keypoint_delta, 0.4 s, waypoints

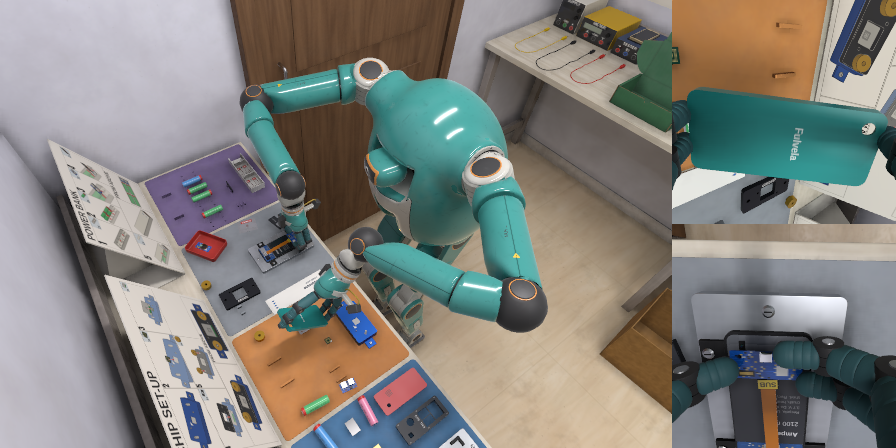R -118 986 742, -2 100 3, 62 4 -79, 27, tips 0 -36 133, 12 2 129, -12 14 133. L -68 878 442, -54 79 -29, -63 -61 -49, 120, tips 0 70 145, 12 -66 147, -12 -68 147. Base. Camera 1008, 0 78 63, 100 0 0

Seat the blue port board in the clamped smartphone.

R504501503509500488490499511t500505499i500500500m500493497 L500500500509509508490491493t500488503i500510502m500508502 B500500500
